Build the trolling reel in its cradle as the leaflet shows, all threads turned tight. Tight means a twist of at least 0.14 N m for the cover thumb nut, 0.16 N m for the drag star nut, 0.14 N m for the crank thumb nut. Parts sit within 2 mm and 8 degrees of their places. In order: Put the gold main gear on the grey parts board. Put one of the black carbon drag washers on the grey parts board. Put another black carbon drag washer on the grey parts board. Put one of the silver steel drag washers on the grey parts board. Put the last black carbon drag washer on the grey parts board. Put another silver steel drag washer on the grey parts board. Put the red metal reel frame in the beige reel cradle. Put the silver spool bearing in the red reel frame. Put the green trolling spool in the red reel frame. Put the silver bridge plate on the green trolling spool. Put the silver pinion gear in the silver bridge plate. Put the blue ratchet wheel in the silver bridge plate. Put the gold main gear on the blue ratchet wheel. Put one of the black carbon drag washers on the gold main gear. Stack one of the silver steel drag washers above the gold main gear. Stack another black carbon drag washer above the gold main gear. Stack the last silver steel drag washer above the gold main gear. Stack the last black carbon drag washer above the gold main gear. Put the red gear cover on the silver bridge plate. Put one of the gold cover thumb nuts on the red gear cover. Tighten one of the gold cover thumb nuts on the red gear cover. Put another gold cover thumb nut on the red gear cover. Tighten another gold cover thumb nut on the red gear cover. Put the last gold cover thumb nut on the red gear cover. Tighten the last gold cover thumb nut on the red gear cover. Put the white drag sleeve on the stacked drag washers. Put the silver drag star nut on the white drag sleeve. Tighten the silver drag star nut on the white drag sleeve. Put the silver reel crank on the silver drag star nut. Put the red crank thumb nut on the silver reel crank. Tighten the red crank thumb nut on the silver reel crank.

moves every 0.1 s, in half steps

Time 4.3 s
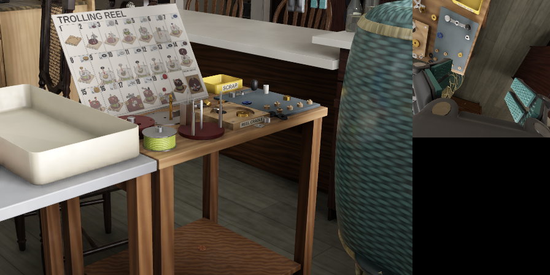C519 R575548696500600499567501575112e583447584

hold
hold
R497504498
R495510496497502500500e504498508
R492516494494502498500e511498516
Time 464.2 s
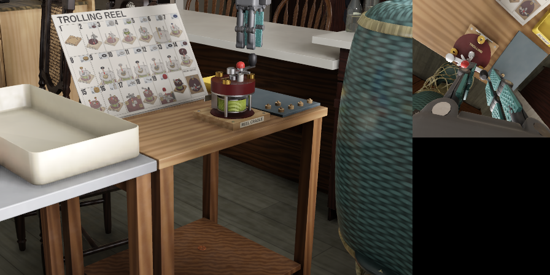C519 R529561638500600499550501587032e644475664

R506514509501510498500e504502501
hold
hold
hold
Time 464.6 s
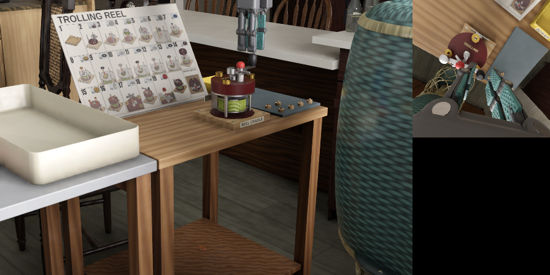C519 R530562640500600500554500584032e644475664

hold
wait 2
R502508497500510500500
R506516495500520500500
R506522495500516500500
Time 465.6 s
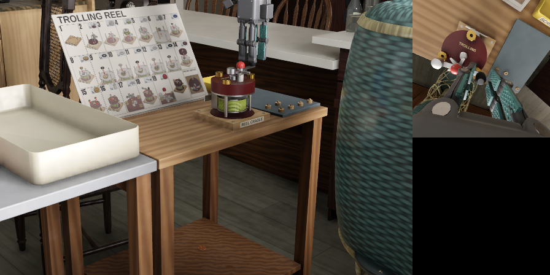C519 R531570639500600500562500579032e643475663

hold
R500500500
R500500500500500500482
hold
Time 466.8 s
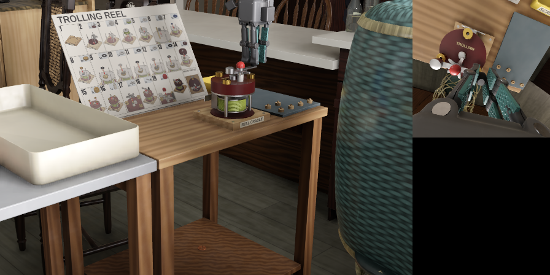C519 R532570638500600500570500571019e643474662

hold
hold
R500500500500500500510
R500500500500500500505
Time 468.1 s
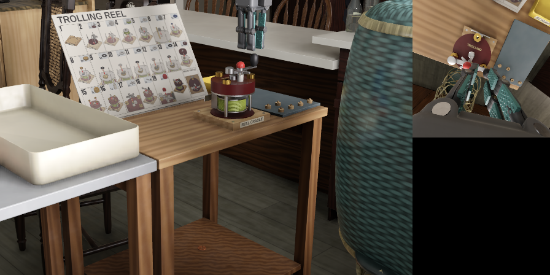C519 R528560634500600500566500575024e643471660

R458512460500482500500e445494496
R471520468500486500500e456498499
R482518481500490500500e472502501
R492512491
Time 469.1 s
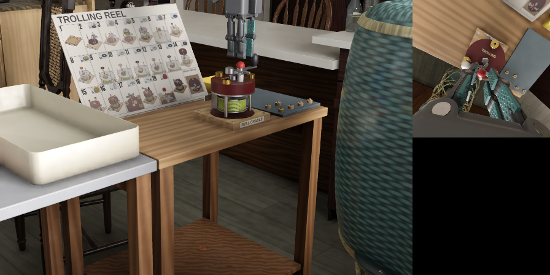C519 R522564628500600500559500581024e633470659

R500510500
R500522500500498500500
R500530500500496500500
R501528498500496500500
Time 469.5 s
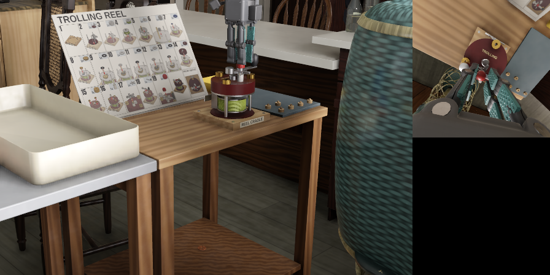C519 R522569628500600500557500582024e632471660

R501518498
R500508500500500500485
R500504500
hold
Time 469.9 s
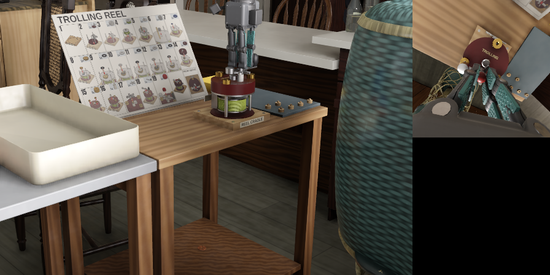C519 R523571628500600500557500582017e631471660

hold
R498500499500504500500
R498500499500522500500e499494492
R498500499500542500500
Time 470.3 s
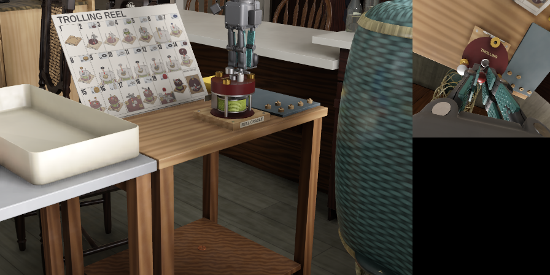C519 R523571628500600500566500575016e631471659

R500500500500552500500
R500500500500556500500e497472470
R500500500500556500500
R500500500500550500500
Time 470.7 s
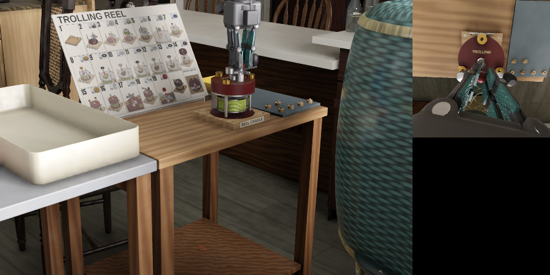C519 R523571628500600500590500543016e630465653

R500500500500532500500
hold
hold
hold
hold
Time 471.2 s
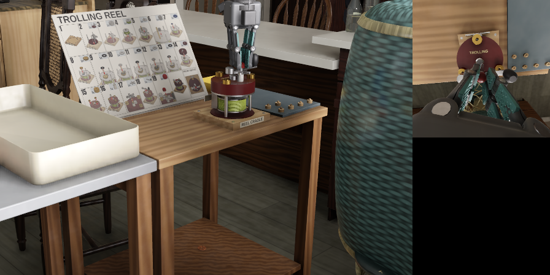C519 R522571628500600500594500535016e630462650

R500500500502500501510
R500500500502500501506
R500500500500500500500
hold
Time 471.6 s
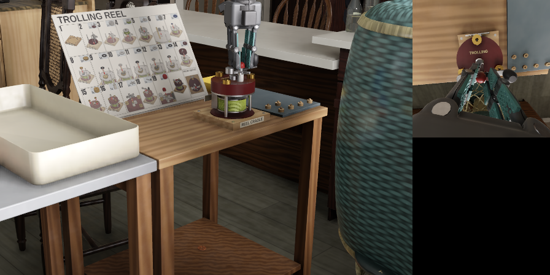C519 R523571628500600500594500535023e630462649

R498500499500482500500e501514518
R498500499500450500500
R500500500500426500500e505542549
R500500500500418500500
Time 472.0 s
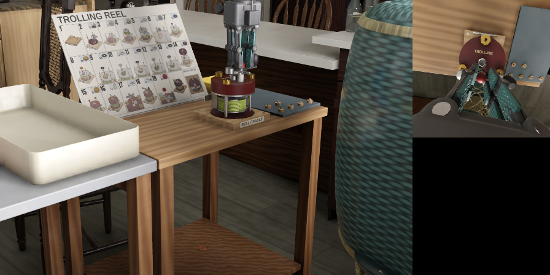C519 R522571628500600500578500562023e631468656

R500500500501436498486e502536537
R498500499501468498500
R498500499500492500500
hold
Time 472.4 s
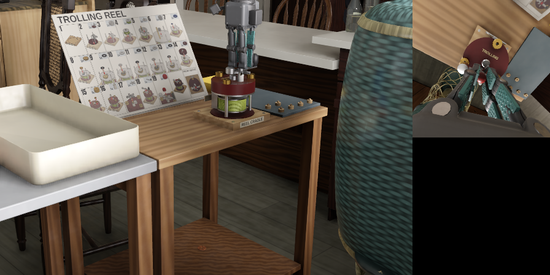C519 R523571628500600500556500583017e631472661

R498500499500514500500
R498500499500534500500
R498500499500550500500e498474473
R498500499500556500500
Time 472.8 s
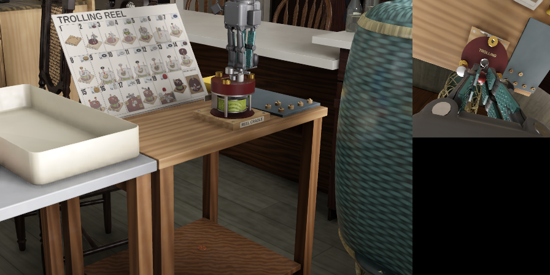C519 R522571628500600500572500569016e631469657

R500500500500556500500
R500500500502556501500e497470465
R500500500502544501500
R500498500500522500500
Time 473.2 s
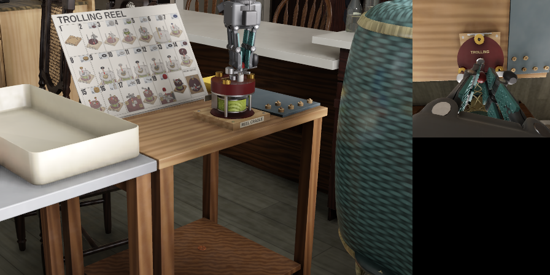C519 R522571628500600500593500538016e630463651

hold
R500498500500502500500
hold
hold
hold
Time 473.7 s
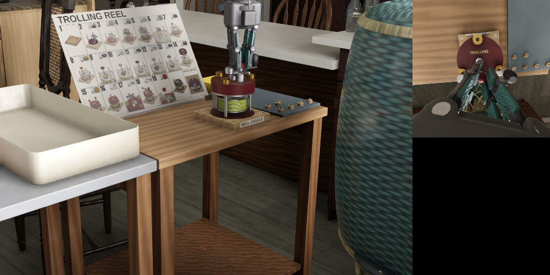C519 R522571628500600500594500535016e630463650

R500498500500500500510
R500498500500500500506
hold
hold
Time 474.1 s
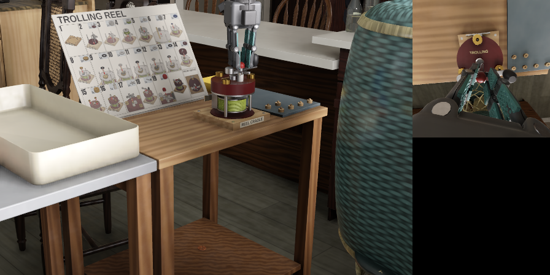C519 R522571628500600500594500535022e630463650

R498500499500496500500
R498500499500466500500
R500502500500436500500e504536544
R500502500500420500500
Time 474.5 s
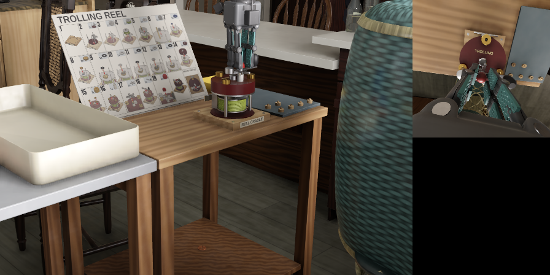C519 R522571628500600500578500562022e630466655

R500500500500424500486e505542546
R500498497501452498500
hold
hold
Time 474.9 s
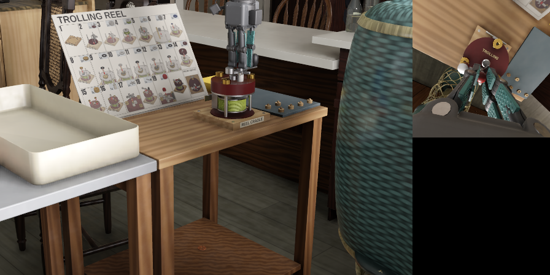C519 R522571628500600500557500582016e631472661

R500500500500504500500
R500500500500522500500
R500500500500544500500e499480479
R500500500500554500500
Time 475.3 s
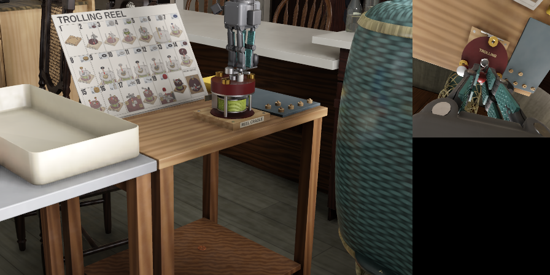C519 R522571628500600500572500569016e631470658

R500500500500556500500
R500500500500558500500e497470465
R500500500500554500500
R500500500500534500500
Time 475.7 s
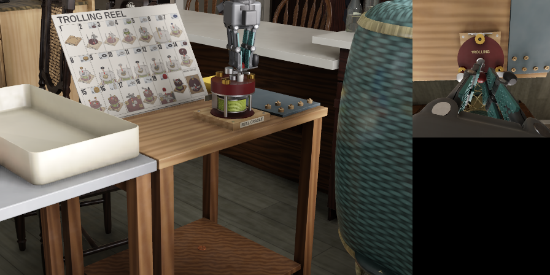C519 R522571628500600499593500538016e630464652

hold
hold
hold
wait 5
R500500500500502500510
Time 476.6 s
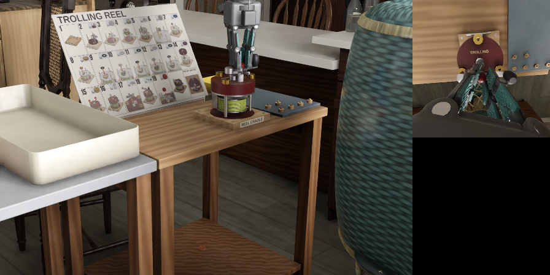C519 R522571628500600500593500536017e630463650

R500500500500502500506
hold
hold
R500498500502482501500
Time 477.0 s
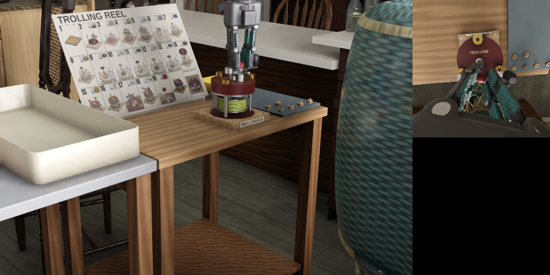C519 R522571628500600500593500536023e630463650

R500500500502450501500e503528535
R500500500501426498500
R500502500501418498500e503546552
R500500497500436500486
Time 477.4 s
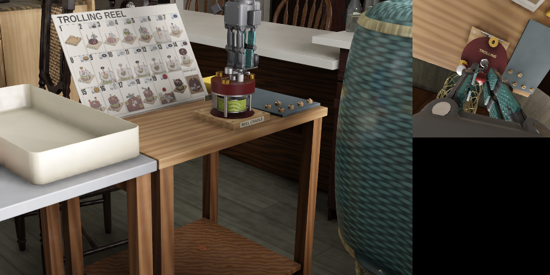C519 R522571628500600500563500578022e631470659

R498500499500470500500
R498498499500492500500
hold
R500498500500512500500
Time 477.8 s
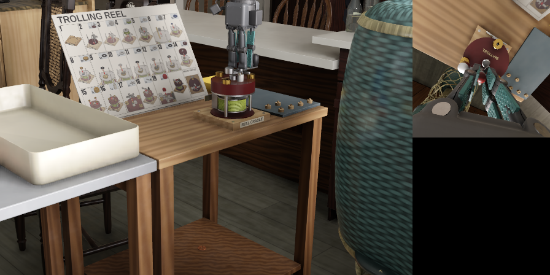C519 R523571628500600500557500582016e631472661

R500498500500534500500
R500498500500548500500e499478474
R500498500500554500500
R500498500500544500500
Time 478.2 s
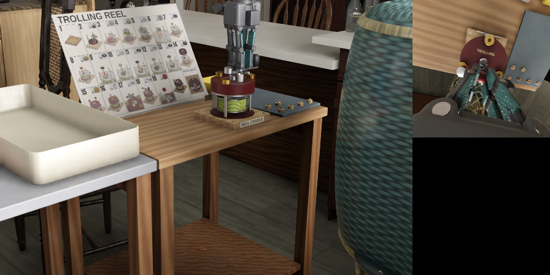C519 R522571628500600500580500560016e630468657

R500498500500524500500
hold
hold
hold
hold
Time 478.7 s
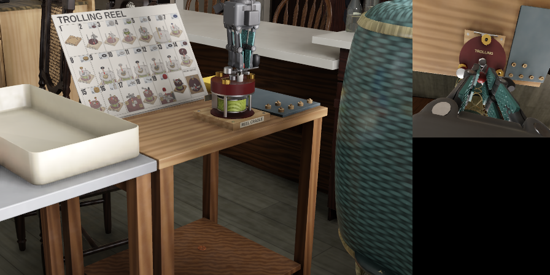C519 R522571628500600500583500556016e630467655

R502498501500504500510
R502498501500502500507
hold
R498500499
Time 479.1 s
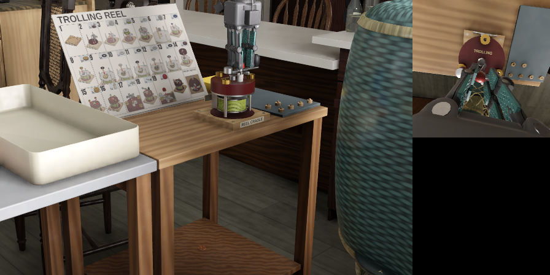C519 R523571628500600500583500555023e631467655

R498494499
R498482499
R500468500e512496497
R501456498e516494495
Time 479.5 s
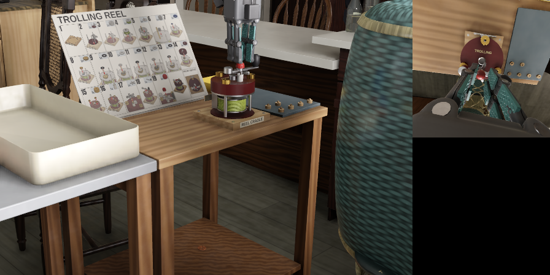C519 R522566628500600500583500555023e632466654

R501444498500502500540e519492492
R500436497500502500540e520490487
R498434499500500500540e518490486
R500438500500498500540e515490487
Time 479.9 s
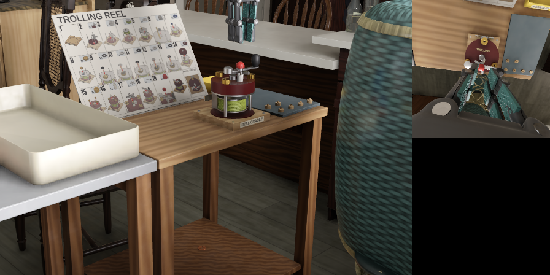C519 R522553628500600500584500555023e636464652

R500448500501500498540e512492491
R500464500501500498540e505494494
R498480499500500500540
R498492499500500500540
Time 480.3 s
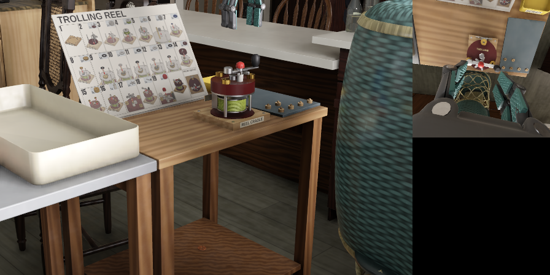C519 R522546628500600500584500555073e638462650

R500498500500500500540
R500500500500500500528
hold
hold
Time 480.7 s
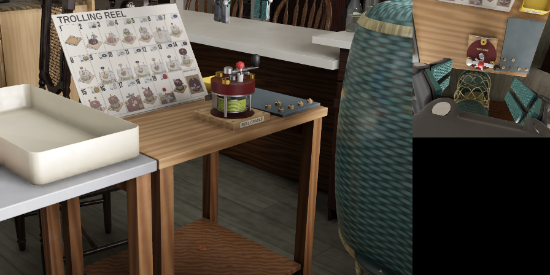C519 R523546628500600500584500555112e638462650

R498500499
hold
hold
hold
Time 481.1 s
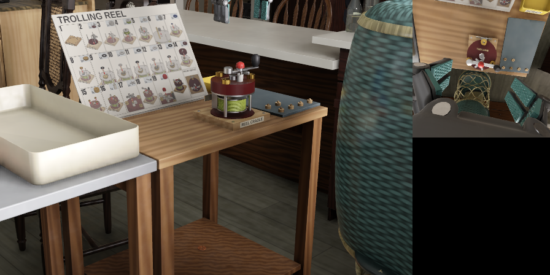C519 R522546628500600500584500555112e638462650

hold
hold
hold
hold
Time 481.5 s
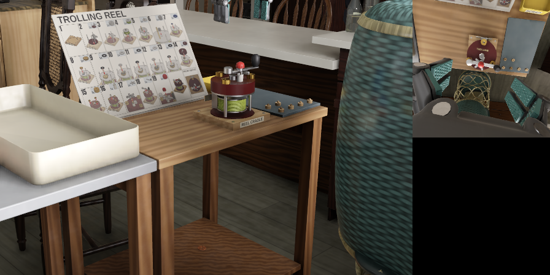C519 R522546628500600500584500555112e638462650

done
